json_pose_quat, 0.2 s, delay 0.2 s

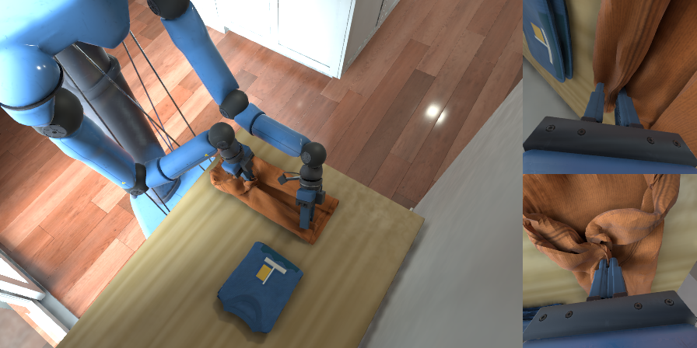R 400 25 46, 28 5 -96, 7 100 7, 3. L 635 -23 28, 25 -61 -75, 7 78 -62, 21. Base. Camera 757 -416 1135, -26 38 -89, 87 49 -5
{"right": {"position": [0.400, 0.025, 0.046], "rotation": [0.141, 0.041, 0.989, 0.029], "gripper": 0.003}, "left": {"position": [0.635, -0.023, 0.028], "rotation": [0.131, -0.008, 0.935, -0.330], "gripper": 0.021}, "base": [0.000, 0.000, 0.000]}

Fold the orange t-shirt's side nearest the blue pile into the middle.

{"right": {"position": [0.400, 0.025, 0.044], "rotation": [0.137, 0.040, 0.989, 0.027], "gripper": 0.001}, "left": {"position": [0.631, -0.006, 0.046], "rotation": [0.129, -0.001, 0.941, -0.314], "gripper": 0.026}}
